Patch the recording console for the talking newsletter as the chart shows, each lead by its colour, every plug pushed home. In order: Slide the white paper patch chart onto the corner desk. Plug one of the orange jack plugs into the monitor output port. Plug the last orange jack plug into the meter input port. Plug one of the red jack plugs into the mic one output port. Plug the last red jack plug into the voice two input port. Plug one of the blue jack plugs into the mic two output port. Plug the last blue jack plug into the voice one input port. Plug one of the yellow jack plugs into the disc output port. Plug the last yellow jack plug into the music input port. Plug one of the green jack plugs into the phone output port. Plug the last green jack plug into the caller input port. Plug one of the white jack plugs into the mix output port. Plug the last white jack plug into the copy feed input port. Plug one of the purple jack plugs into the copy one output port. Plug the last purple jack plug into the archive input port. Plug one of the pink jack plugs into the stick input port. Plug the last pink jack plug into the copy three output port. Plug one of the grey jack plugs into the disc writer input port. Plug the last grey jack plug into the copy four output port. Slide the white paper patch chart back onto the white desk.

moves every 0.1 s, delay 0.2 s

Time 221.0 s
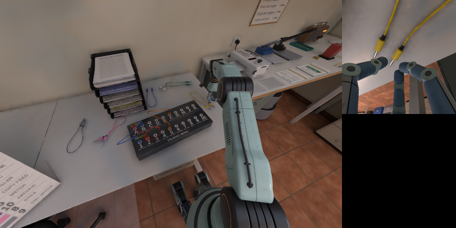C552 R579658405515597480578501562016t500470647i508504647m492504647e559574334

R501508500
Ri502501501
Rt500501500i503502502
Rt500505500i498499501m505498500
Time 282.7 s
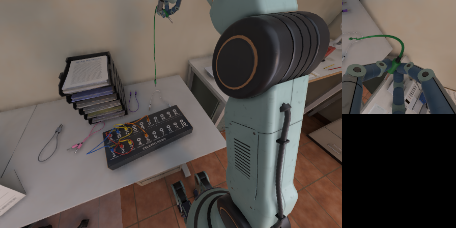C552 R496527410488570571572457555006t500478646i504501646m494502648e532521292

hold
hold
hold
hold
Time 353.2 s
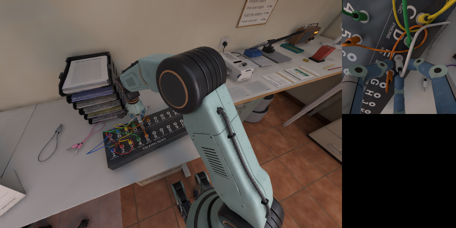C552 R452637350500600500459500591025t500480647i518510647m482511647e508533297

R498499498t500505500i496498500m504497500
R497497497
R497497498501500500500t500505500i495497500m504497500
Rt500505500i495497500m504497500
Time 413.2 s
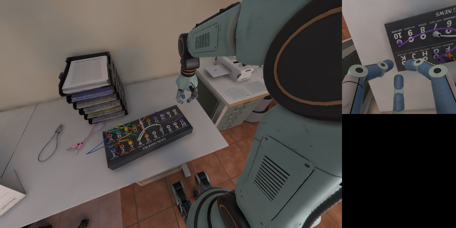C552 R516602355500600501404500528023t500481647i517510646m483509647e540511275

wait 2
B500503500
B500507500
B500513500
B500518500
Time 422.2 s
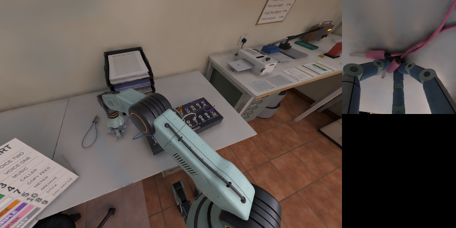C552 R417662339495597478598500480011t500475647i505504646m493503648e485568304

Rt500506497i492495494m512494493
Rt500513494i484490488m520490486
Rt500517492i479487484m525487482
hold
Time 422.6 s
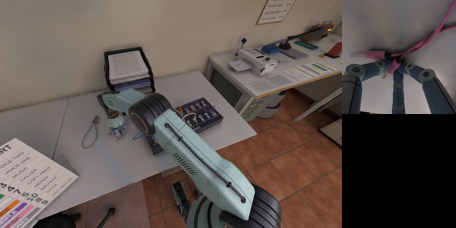C552 R417662339495597478598500480008t500477646i505503646m493502648e485568304

hold
hold
hold
hold
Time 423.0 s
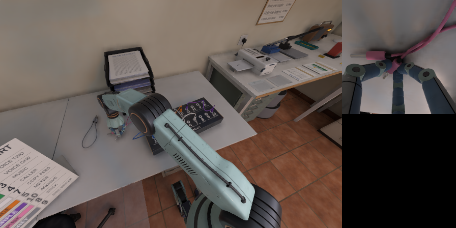C552 R417663339495597478598500480006t500478646i504502646m494501647e485568304

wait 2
R500500500
R500495500
R500489500t500513495i482490488m520490486
R500485499t500510496i485492490m517492489
R500483500
R500483500
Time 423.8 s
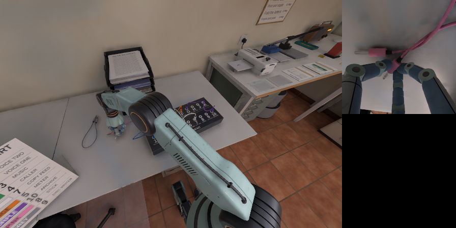C552 R417659339495597478598500480006t500478646i505502646m494501647e485566304

R500486500
R500492500
hold
R500500500
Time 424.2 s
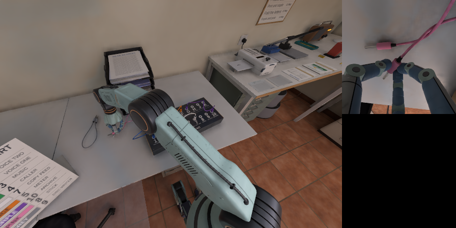C552 R417653339495597478598500480007t500478646i505502646m494501647e486563303

hold
hold
hold
hold
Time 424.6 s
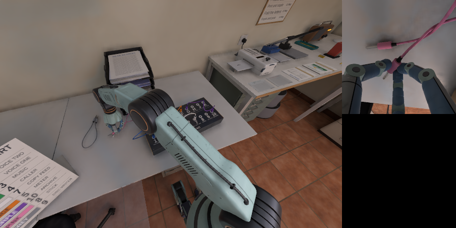C552 R417653339495597478598500480007t500478646i505502646m494501647e486563303

hold
R504484499501494502500
R508465498503487505500
R510448499506482509500t500512495i484491489m519491487
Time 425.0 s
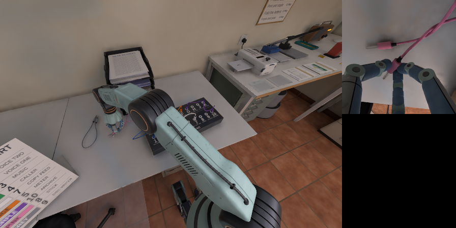C552 R418650338495597478599501484007t500478646i505502646m494501647e487560302

R512438500508477512500t500511496i485492490m518492489
R514433500512472514500t500512495i484491489m519491487
R514434501516468515500t500513494i482490487m521490485
R512433502520466516500t500515493i480489485m523489483
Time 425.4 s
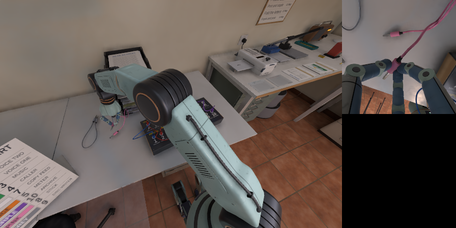C552 R423625339484598488596518519007t500478646i505502646m494501647e499538295

R509433504523467516500t500516492i479489484
R507432507527467516500t500516493
R505435510530469514500m524488482
R502435514533471511500
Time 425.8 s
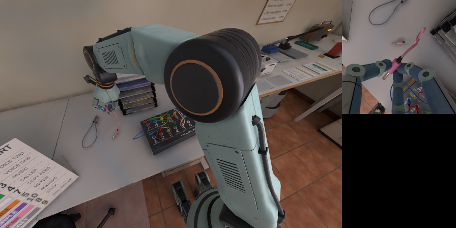C552 R426595341461592509568522570006t500478646i504502646m494501647e518520282

R500434516535472509500
R500435518537474507500
R501439520538476505500
R504452521537479500500
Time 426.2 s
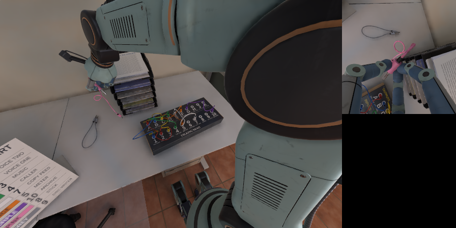C552 R426565349440573532530483594006t500478646i505502646m494501647e531512273

R508465523536482495500
R514481524534483490500
R520494524532485487500
R527500526532487484500
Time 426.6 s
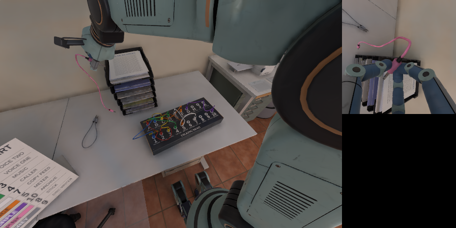C552 R430548359433556548501435576006t500478646i505502646m494501647e536510269

R532501526531489481500
R536500526529490479500
R541501528528491478500
R546500530526493476500
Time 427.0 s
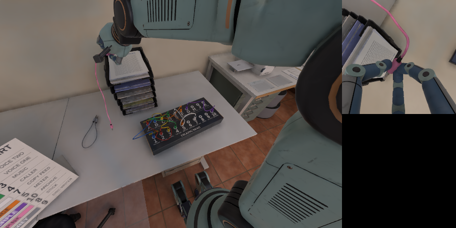C552 R444548371437549561468413537006t500478646i505502646m494501647e540509267

R551500532524494474500
R555501534521496474500
R559501536518499475500
R561500539513503479500
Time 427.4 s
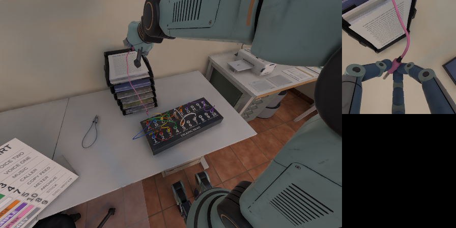C552 R466548385449546573435424501006t500478646i505502646m494501647e542508265

R563500543509506483500
R562501550505509489500
R559501555502511494500
R555501557500512498500
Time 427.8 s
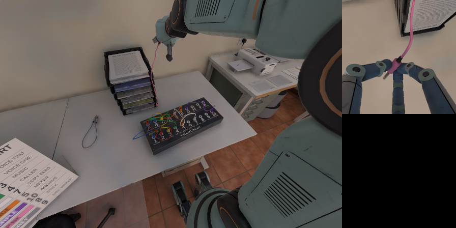C552 R493548404465545582418443497006t500478646i505502646m494501647e541509270

R550501555500511500500
R545500549499510501500
R540500542499508502500
R535503535498506503500
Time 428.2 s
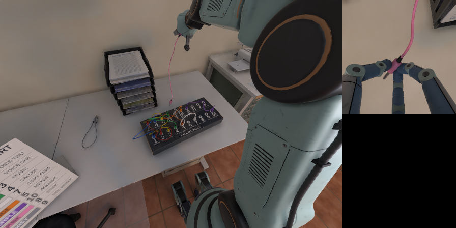C552 R516548427479547586417445510006t500478646i505502646m494501647e541516287

R532508530495505503500
R527522524491503503500t500513494i482490487m521490485
R523538517487501503500t500510496i485492490m518492489
R519549505482500504500
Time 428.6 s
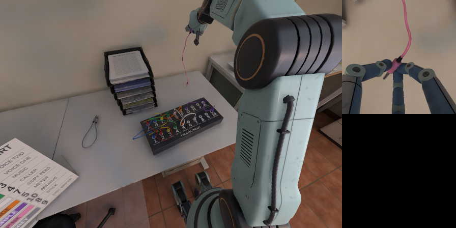C552 R530553440482553583421442520006t500478646i505502646m494501647e544525301

R515554490478499505500
R512548473476497505500t500512495i483491489m519491487
R511540459474496506500t500514494i481490487m521490485
R511531449472497507500t500515493i479489485m523489483
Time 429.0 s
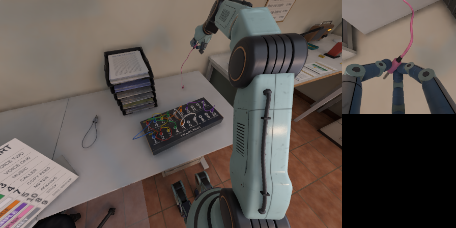C552 R537575436477575562424446536006t500478646i505502646m494501647e548532309

R510522448474497507500t500516493i479488484m524488482
R506512466484498504500i478488484
R502503487
R500500498498499500500t500514494i481490487m521490485
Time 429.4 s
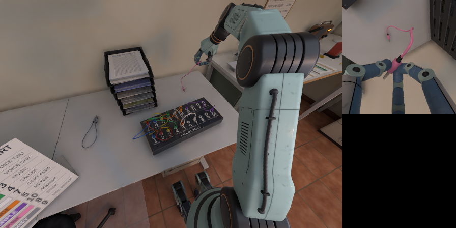C552 R540586416467588534427453550006t500478646i505502646m495501647e551530308

R500500500t500511495i484492489m518492488
hold
hold
hold
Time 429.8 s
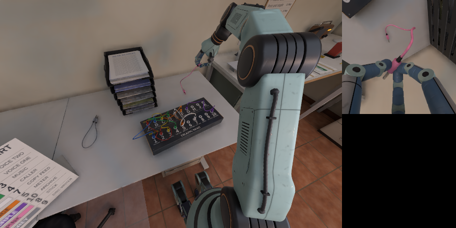C552 R541586415467589532427454550006t500478646i505502646m494501647e552530308

R499500500
hold
hold
hold
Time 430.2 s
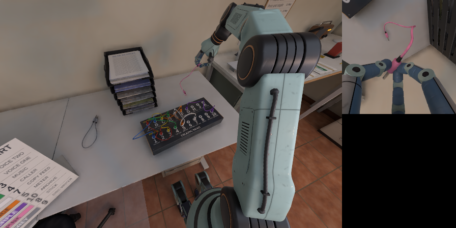C552 R540586415467589532427454550006t500478646i505502646m494501647e552530308

hold
R502503486494499502500
R504506473488499504500
R506506468486499505500t500512495i483491488m519491487
R506507466485498506500t500514494i481490486m521490485
R508512453478497508500t500516493i479489485m523489483
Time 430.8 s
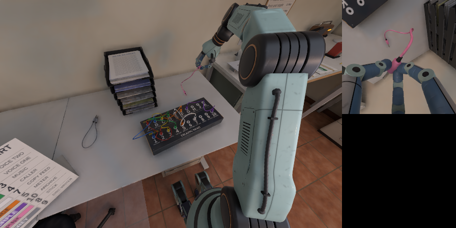C552 R541588408463590522428457554006t500478646i505502646m494501647e553529307

R509517441472497511500i478488484m524488482
R509524436468498513500
R507533438466498514500
R504547453466497514500
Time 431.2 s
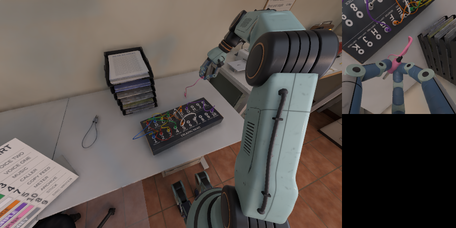C552 R544594385451586491431468565006t500478646i505502646m494501647e557529306

R501559471469497513500
R499566485475497510500
R498565492481498508500t500514494i481490486m521490485
R498554495487499505500t500511495i484492489m518492488
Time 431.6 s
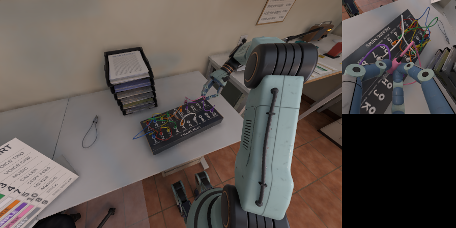C552 R545615366437562454434487574006t500478646i504502646m494501647e563545320

R499542497492499502500
R499522498t500512495i483491488m519491487
R499507499499500500500i484492489m518492488
hold
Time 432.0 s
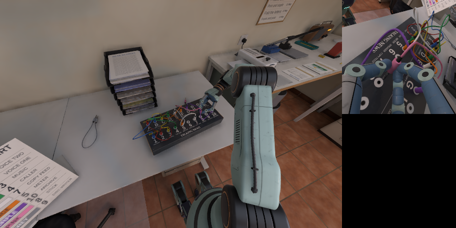C552 R544636363434549442432496574006t500478646i505502646m494501647e565560328

hold
hold
hold
R503503502t500513495i483491488m520491487
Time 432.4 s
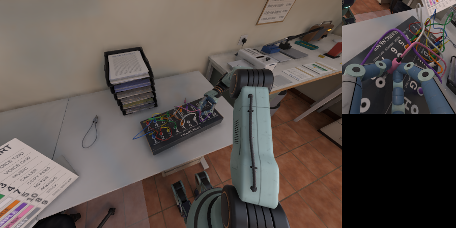C552 R544637363434548442433496574006t500478646i505502646m494501647e565560328

R505506504
R504506504m520491486
R501504502500501499500
R500505500i482491488
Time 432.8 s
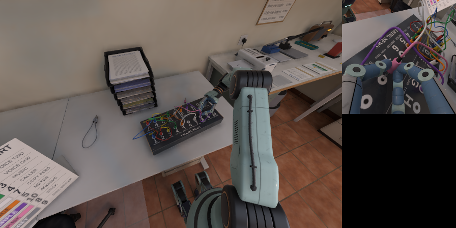C552 R545639365434548442433496574006t500478646i505502646m494501647e566563329

R500506500500500500500
R502505501
R503502503
R504501503
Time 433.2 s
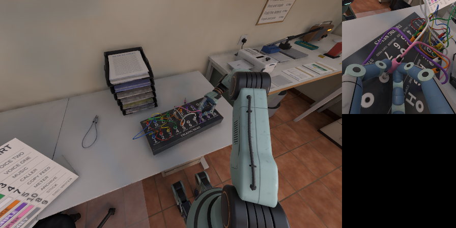C552 R546641365434548442433497574006t500478646i505502647m494501647e566564330

R504501503
R504501503t500514493i481490486m521490485
R503501503t500513494i482490487m520491486
R502502502t500510496i486493491m516493490
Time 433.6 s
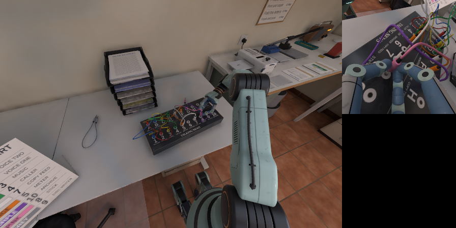C552 R547641366434549443433497574006t500478646i505502647m494501647e567566330

R501504501t500505498i491496495m511496494
R501506501t500504499i492496496m510497495
R500507501
Ri491496495
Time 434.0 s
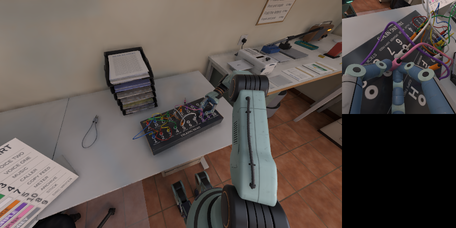C552 R548643367434549443433497574006t500479646i506502647m494501647e568568331

R499503500m510497495
hold
Rt500504499
hold
Rt500503499i496499497m505500497
Rt500501500i505504499m495506499
Rt500500501i511508499m489510499
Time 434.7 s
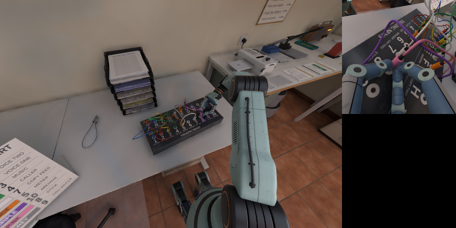C552 R548644367434549443433497574006t500479646i506502647m494500647e568568331

Ri511507500m489509500
hold
hold
Rm496502500
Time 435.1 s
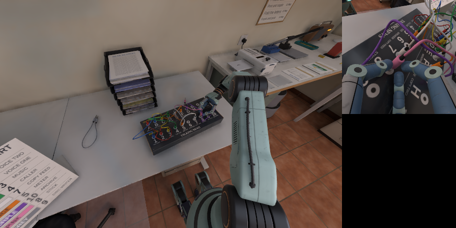C552 R548644367434549443433497574021t500479647i515508646m486508646e568568331

R498500499501500499500
R498499499504502494500m495502501
R498497498507503489500
R497495496511504484500
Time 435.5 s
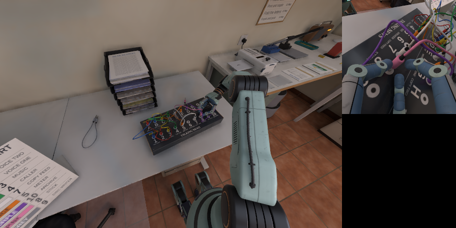C552 R548644367435551444433497574024t500479647i518510647m484510646e567565330

R497494496513505481500m500500501
R497494495514506478500t500502499m501499500
R497494494516506476500
R497493493516506476500
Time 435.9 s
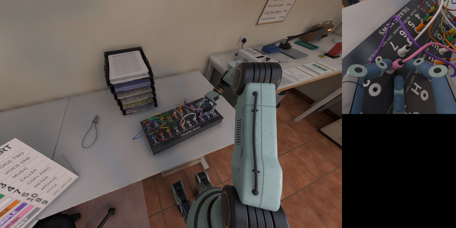C552 R548643366447574458438500579027t500479647i518510647m481511647e560545320

R497491493516506475500
R498492494515506477500
R498493495514505479500t500499500
R499494496512504482500
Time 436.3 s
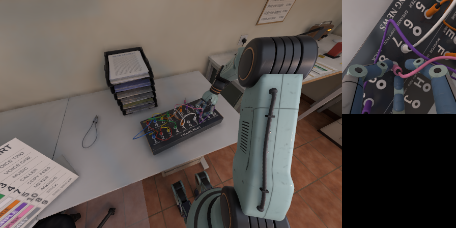C552 R547640364475595483447502585025t500480646i518510647m482510647e550526304

R500494496509504485500
R500496498505502491500
hold
hold
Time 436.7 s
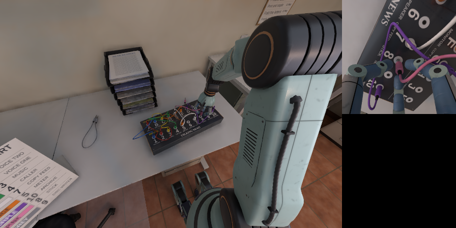C552 R548637363499600499452500588025t500479646i518510647m482510647e545520295

hold
hold
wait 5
R498496499t500504500i496498500m505498500
R497493499
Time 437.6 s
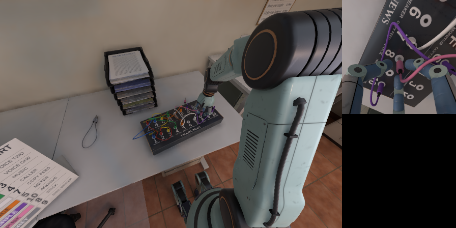C552 R548637363500600500452500588025t500479646i518510647m482510647e545520295

R498494499t500504500i496497500m505498500
Rt500504500i496497500m505497500
Rt500504500i496497500m505497500
Rt500504500i495497500m505497500
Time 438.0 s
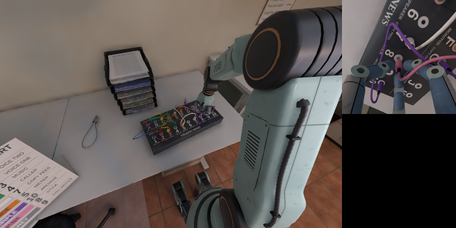C552 R547635363500600500452500588016t500483646i514508647m486508647e545519293

R502501501t500504500i495497499m505497499
R503502503t500504500i495497499m500500499
R503506503t500505500i495497500
R501510501t500499500
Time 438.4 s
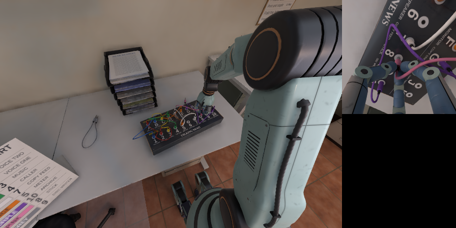C552 R547635363500600500452500588006t500488647i509505647m491505647e545520294

R500511500t500503498i496498498m506496498
R500512500t500506497i494496495m509494496
R501514499
R501516499
